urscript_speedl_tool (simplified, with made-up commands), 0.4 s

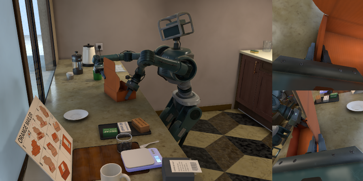R -230 556 1817, 43 48 -76, -87 0 -49, 7. L -74 666 1680, -50 83 -27, -47 0 88, 20. Base. Camera 692, 0 34 94, 100 0 0

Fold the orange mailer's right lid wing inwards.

right: speedl(in_tool([0.000, -0.002, -0.001, 0.01, -0.01, 0.00]), a=5)
right: rq_move(213)
left: speedl(in_tool([0.039, -0.004, -0.105, -0.14, -0.22, -0.10]), a=5)
left: rq_move(196)
set_base([0.000, 0.000, 0.000])
